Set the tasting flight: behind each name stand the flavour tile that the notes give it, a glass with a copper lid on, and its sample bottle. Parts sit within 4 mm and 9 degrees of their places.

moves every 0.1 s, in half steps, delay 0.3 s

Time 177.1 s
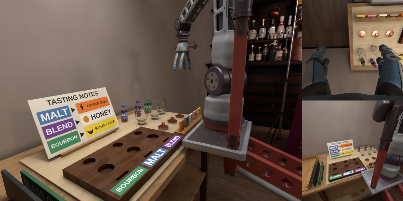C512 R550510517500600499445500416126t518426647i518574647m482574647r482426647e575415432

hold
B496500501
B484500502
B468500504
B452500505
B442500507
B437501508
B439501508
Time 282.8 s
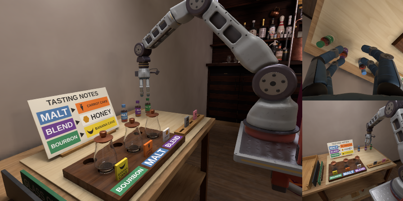C512 R491545505501600500505500400043t518470647i518530646m482529646r482471646e556442450

R495504546500492500500
R499502520501496498500
hold
R500500500
hold
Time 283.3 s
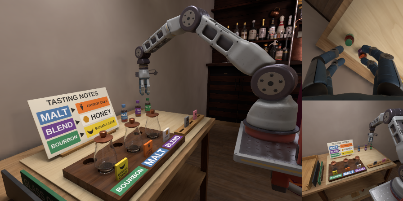C512 R489547526500600499519499402043t518470647i518530646m482529646r482471646e552454463

hold
R500512503t500503500i500497500m500497500r500503500
R502526507t500505500i500495500m500495500r500505500
R504546508t500505500
R503552505t500502500i500498500m500498500
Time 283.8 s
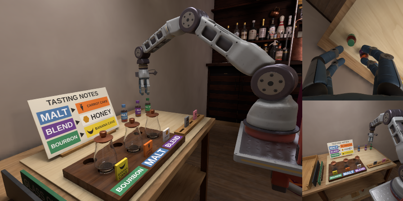C512 R489547527501600500520500402043t518471647i518530646m482529646r482471646e552455463

R502548501t500506498i500491498m500491498r500509498
R500532500t500501500i500499500m500499500r500501500
R498514499
hold
hold
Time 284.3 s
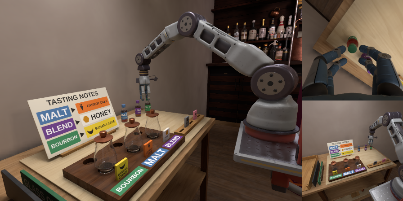C512 R490558528501600500520500402028t518478646i518522646m482521646r482479646e550459465

Rt500499500
hold
Rt500503500i500497500m500497500r500503500
Rt500507500i500494500m500494500r500506500
Rt500510500i500491500m500491500r500510500
Rt500510500i500489500m500489500r500510500
Rt500502499i500497499m500497499r500503499
Rt500507496i500489495m500491496r500508496
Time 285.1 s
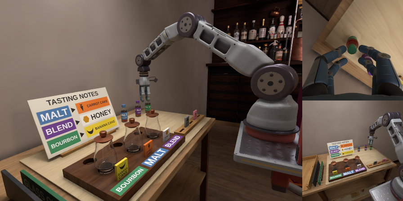C512 R490559528501600500520500402029t518478646i518523646m482522646r482478646e550459466

R500502500t500513493i500480490m500485492r500515492
Rt500515493i500479490m500484492r500517492
R500494500t500516493i500478490m500488494r500513494
R500484500i500478491m500489495
R499472492500502500500
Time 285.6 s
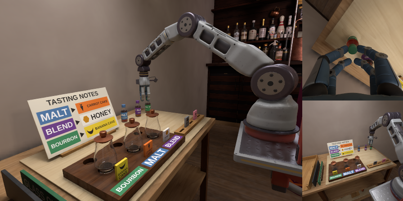C512 R490559528501600500520500402017t518484646i518517646m482507643r482493643e550459466

R496462473500506500500
R492462444500510500500
R487470416500514500500
R481480395500516500500
R478486387500516500500
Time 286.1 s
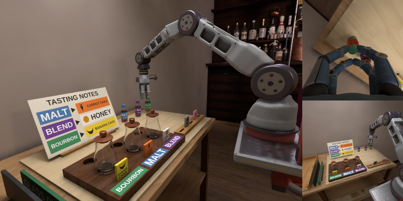C512 R489554526501600500518500402016t518484646i518517646m482506642r482495642e551456464

R473490383499516502500
R469492385499516502500
R465494384498516499500
R463494385498516499500
R463494385498516499500
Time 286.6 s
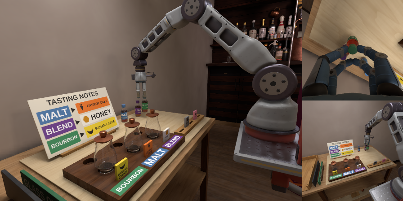C512 R485549501500600501505501400016t518484646i518517646m482506642r482495642e551445449

R463494385499516502500
R462496384499516502500
R462494387499516502500
R462494387498516499500
R463494385498516499500
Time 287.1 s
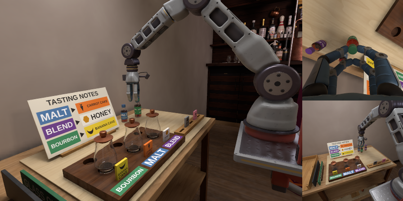C512 R476548473500600500491501400016t518484646i518517646m482506642r482495642e549440435

R462494384500516500500
R463494385499516502500
R463494385499516502500
R465496387497516500500
R463494385498516499500
